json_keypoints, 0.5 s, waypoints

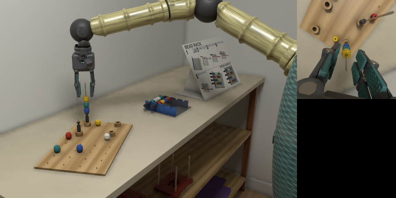R 908 -5 155, 0 0 -100, 79 61 0, 36. Base. Camera 97 914 541, 47 -82 -33, -87 -50 1
{"arm": {"points": [907.7, -5.8, 275.4, 885.6, -22.6, 155.3, 930.1, 11.8, 155.5]}, "base": [0.0, 0.0, 0.000]}

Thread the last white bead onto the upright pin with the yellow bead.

{"arm": {"points": [884.4, 3.5, 349.1, 861.5, -11.4, 228.9, 908.4, 19.7, 229.3]}, "base": [0.1, 0.0, 0.000]}
